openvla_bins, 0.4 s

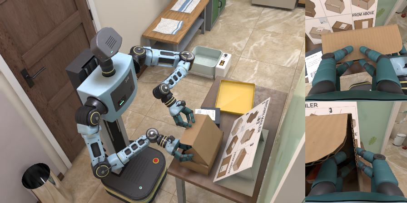R 191 271 1391, 86 42 -29, -51 70 -50, 0, tips 19 -8 129, 19 4 130, -19 8 129, -19 -5 130. L 188 112 1438, 66 74 13, -61 63 -48, 13, tips 17 15 131, 19 -14 131, -19 -14 131, -19 15 131. Base. Camera 1348, -11 -67 -74

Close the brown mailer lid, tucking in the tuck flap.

128 128 128 128 128 128 0 128 115 134 128 159 155 128 154 147 128 97 154 128 129 129 125 132 125 33 129 128 128 128 127 129 128 127 128 128 128 128 128 128 128
